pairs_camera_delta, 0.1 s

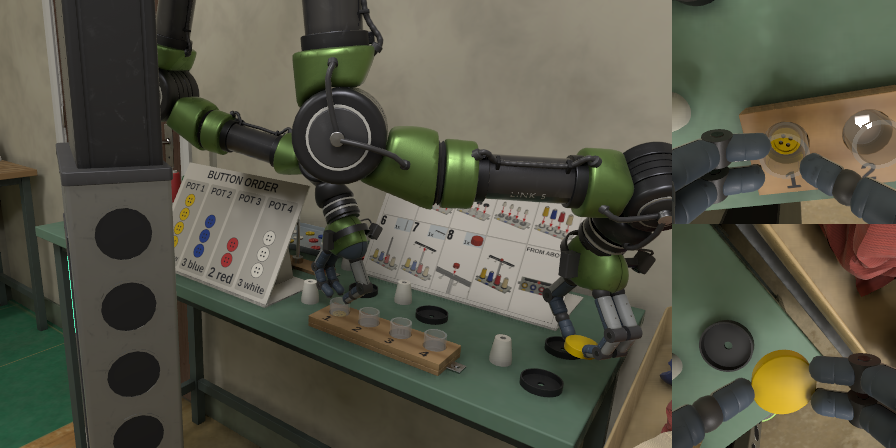R 320 161 709, -2 97 23, 31 23 -92, 33, tips 0 -27 129, 12 24 131, -12 24 130. L 8 132 955, -6 95 31, 61 28 -74, 19, tips 0 18 129, 12 -17 131, -12 -19 131. Base. Camera 429, 3 -96 -27

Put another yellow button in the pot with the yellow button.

R: position x=+0 y=+0 z=+0 grip=-15 thumb thumb_x=+0 thumb_y=+5 thumb_z=-2 index index_x=+0 index_y=-5 index_z=-2 middle middle_x=+0 middle_y=-5 middle_z=-2 | L: position x=+1 y=-12 z=+10 rotation rx=+0.0 ry=-1.5 rz=-0.3 grip=+4 thumb thumb_x=+0 thumb_y=+2 thumb_z=+0 index index_x=+0 index_y=-3 index_z=+0 middle middle_x=+0 middle_y=-1 middle_z=+0 | base forward=+0 left=+0 turn_left=+0.0
